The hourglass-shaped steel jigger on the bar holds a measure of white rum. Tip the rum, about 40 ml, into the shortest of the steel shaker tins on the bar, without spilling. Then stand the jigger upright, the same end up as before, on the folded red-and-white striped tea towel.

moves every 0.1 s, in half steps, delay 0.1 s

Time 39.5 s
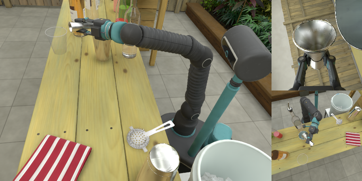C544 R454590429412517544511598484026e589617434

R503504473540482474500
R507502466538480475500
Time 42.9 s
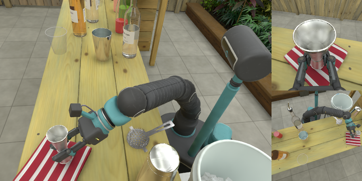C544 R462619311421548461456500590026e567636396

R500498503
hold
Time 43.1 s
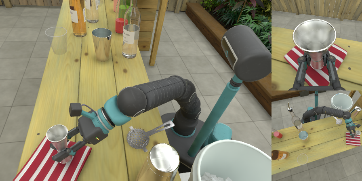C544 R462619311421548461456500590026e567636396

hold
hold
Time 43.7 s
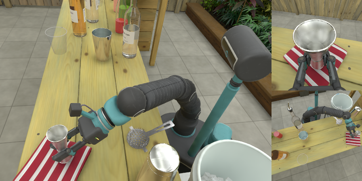C544 R462620311421548461456500590026e567636396

R500510500
R500508500
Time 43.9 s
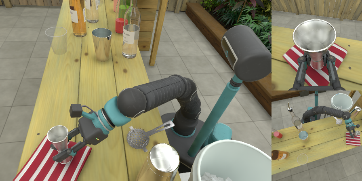C544 R462621311421548462456500590026e568635397

R500510500
R500512500
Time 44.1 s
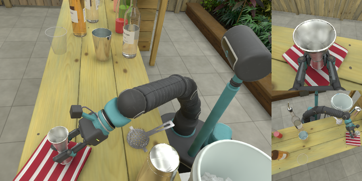C544 R462622311421548461456500590026e568634397

R500498500
hold
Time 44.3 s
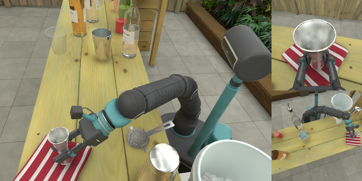C544 R463622311421548461456500590026e569634398

hold
hold
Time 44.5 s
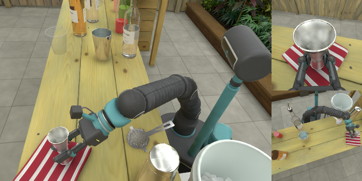C544 R462622311421548462456500590026e568635397

hold
hold
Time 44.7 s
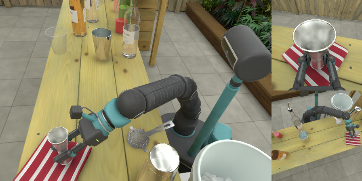C544 R462622311421548461456500590026e568635397

R500498500500500500532
hold
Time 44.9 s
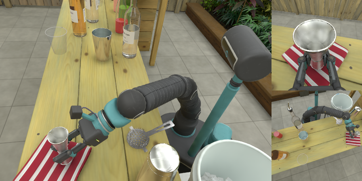C544 R462622311421548462456500590026e568635397

hold
hold
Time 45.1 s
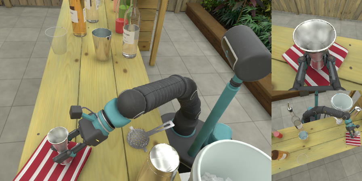C544 R462621311421548462456500590031e568635397

hold
hold
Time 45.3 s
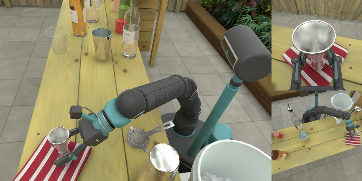C544 R462621311421548462456500590056e568635397

R504498504500500500538
R513492506
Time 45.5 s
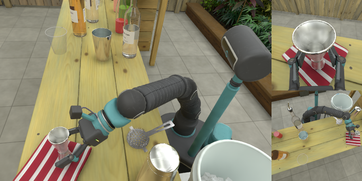C544 R462621311421548462456500590060e568634397

R528480514
R545464522
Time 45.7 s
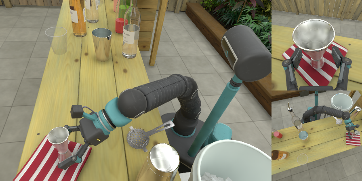C544 R463621312421548462456500590082e569634398

R560448530
R562440529
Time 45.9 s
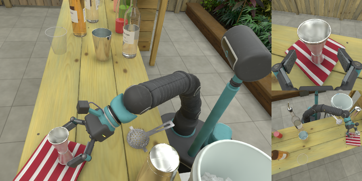C544 R469616315421548461456500590096e575629403

R552442526
R535458518
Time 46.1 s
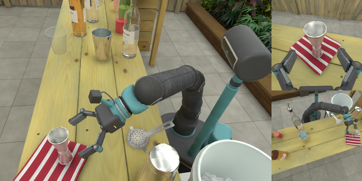C544 R475611317421548461456500590096e577628404

R520474510
R509488502
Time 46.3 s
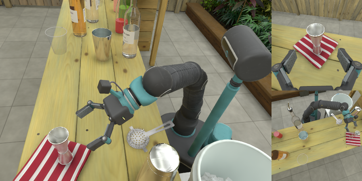C544 R479606319421548461456500590096e579626405

hold
R500500500
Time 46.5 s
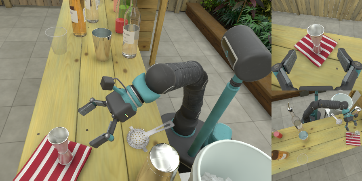C544 R480605319421548462456500590096e579626405

hold
hold
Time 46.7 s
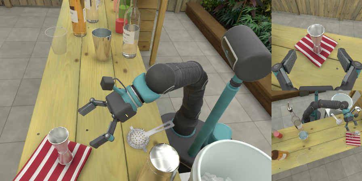C544 R480605319421548462456500590096e579626405

hold
hold
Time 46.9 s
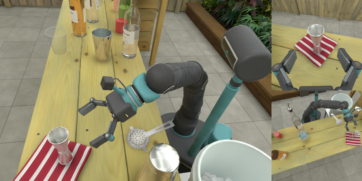C544 R480605319421548462456500590096e579626405

hold
hold
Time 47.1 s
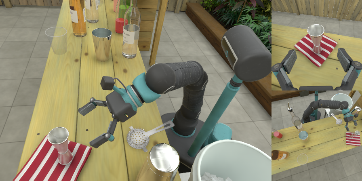C544 R480605319421548462456500590096e579626405

hold
hold
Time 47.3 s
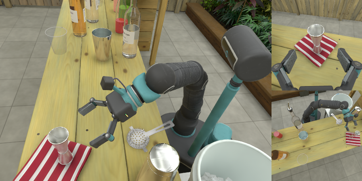C544 R480605319421548462456500590096e579626405

hold
hold
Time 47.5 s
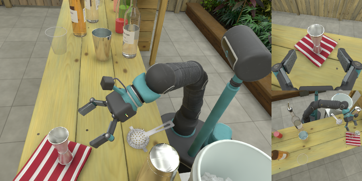C544 R480605319421548462456500590096e579626405

hold
hold
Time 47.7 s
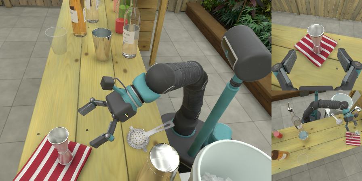C544 R480605319421548462456500590096e579626405

hold
hold
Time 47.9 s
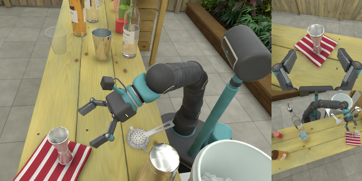C544 R480605319421548462456500590096e579626405

done
